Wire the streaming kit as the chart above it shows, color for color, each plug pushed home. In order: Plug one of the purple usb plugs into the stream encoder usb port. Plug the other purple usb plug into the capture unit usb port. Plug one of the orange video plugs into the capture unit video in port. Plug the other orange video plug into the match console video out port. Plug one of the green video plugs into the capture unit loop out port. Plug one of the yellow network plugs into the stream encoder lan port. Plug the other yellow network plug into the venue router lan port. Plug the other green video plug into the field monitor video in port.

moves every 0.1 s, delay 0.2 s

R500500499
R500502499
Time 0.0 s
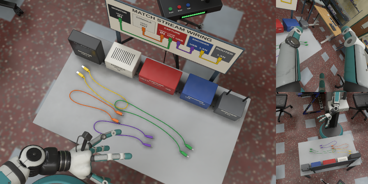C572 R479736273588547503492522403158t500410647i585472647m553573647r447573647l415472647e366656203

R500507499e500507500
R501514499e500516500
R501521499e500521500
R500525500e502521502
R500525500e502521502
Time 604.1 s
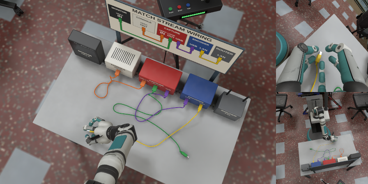C572 R442836314431570518545523587042t500471646i528491646m517524646r483523646l473491646e469711243

R490508492500489499500
R490508494500492499500
R494504497
R498503497
hold
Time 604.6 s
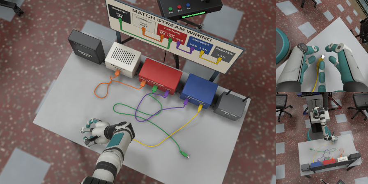C572 R439839312430571510536522591042t500471646i528491646m517524646r483523646l473491646e467713246

R500501497r499501501
R500500495
R499499494r497501501
R499499493
R499499493r496501501
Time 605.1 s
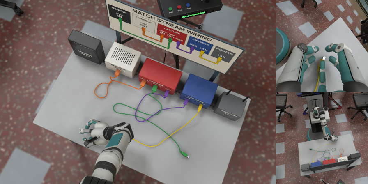C572 R438839310430571510536522591040t500471646i528491646m517524646r486523646l473491646e467712246

R500499493
R500500493
R499500494
R499500495r498501501
R500500496
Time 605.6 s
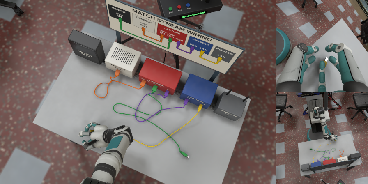C572 R438840307430571511536522591042t500471646i528491646m517524646r483523646l473491646e467711244

R501497497
R502494499
R505491504r501500499
R508491508
R509493509500500501500
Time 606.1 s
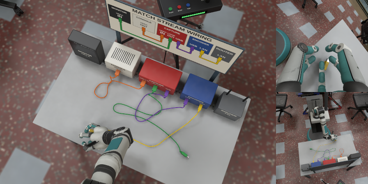C572 R438838306430571510536522591043t500471646i528491646m517524646r482524647l473491646e467710243

R509495507
R507497504501500501500
R503498501
hold
hold
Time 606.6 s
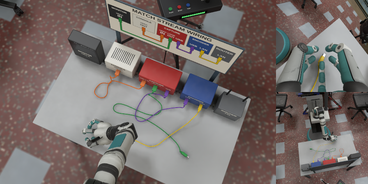C572 R442836311429570511536522591042t500471646i528491646m517524646r483524646l473491646e469711244

R499499499
R498499500 B500498500
R496499501 B500496500
R495499501 B500493500
R493499502 B500491500
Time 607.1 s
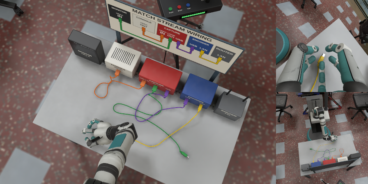C572 R441836311429570511536522591042t500471646i528491646m517524646r483524646l473491646e469712244

R491499503 B501489500
R489499504 B501488500
R488499505 B500487500
R487499505 B500486500
R486498505 B500484500
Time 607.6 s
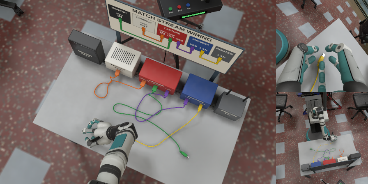C572 R442836311429570511536522591042t500471646i528491646m517524646r483524646l473491646e472712243

R486499505 B501484500
R486499505 B501484500
R486499505 B501484500
R486499505 B500484500
R487499504 B500486500
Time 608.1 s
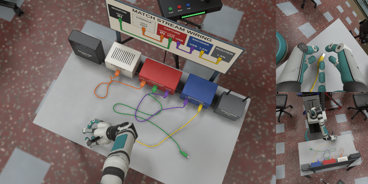C572 R442836311429570511536522591042t500471646i528491646m517524646r483524646l473491646e476713241

R489499504 B500487500
R490499504 B500488500
R491499504 B500489500
R493498502 B501492500
R494498501 B501494500
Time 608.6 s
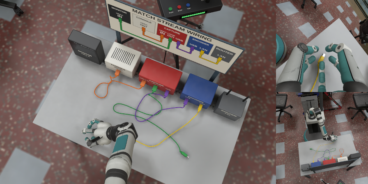C572 R442836311429570511536522591042t500471646i528491646m517524646r483524646l473491646e479714239

R496499501 B500496500
hold
hold
hold
hold
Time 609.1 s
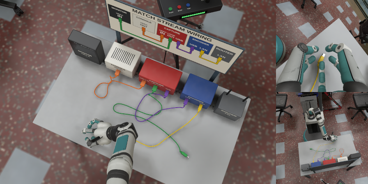C572 R441836311429570511536522591042t500471646i528491646m517524646r483524646l473491646e480714239

hold
R502500503500505501500
R504501507500510501500t500503499i496502499m498496499r503496499l504502499
R505502509501512501500t500501500i499500500m500500501r500499500l500500501
R505502509501511501500t500502499i498501499m499498499r501498499l502501499
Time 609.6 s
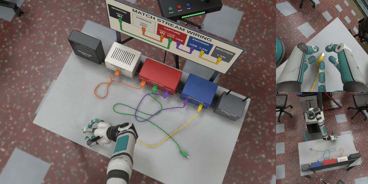C572 R442837313429569516542523588041t500472646i527491646m517523646r483523646l474491646e480714239

R501505506500507501500t500499501i501500501m500501501r499501501l498499501
R498509502
R497510500
R498509499501500500500t500502500i499500500m499499500r501499500l501501500
R500506499t500503499i497501499m498497499r502498499l503501499
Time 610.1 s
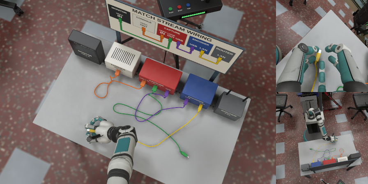C572 R442841316431568523550523583040t500472647i527491647m516523647r483523647l473491647e480716241

R500505498t500506498i492502497m495493497r505494497l508503497
R501504499t500503500i497501500m499498500r502498500l502501500
R500504499t500500501i499500500r500500501
Rt500502499i497501499m499498499r501497499l503501499
Rt500505497i492503496m495493496r504494496l507503496
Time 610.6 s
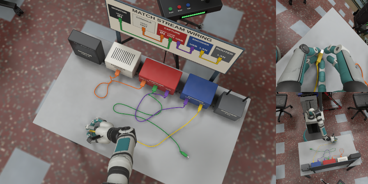C572 R442844316431568524551523583031t500477646i522493646m514519646r487519646l478492646e480717243

R500501499t500507497i491503496m494492495r504492496l508504496
Rt500503499i496501498m497496498r502496498l504503498
Rt500502499i498501499m498498499r501495498l504503498
Ri499500499m499499499
Rt500503499i497501499m498497499r502493498l506504498
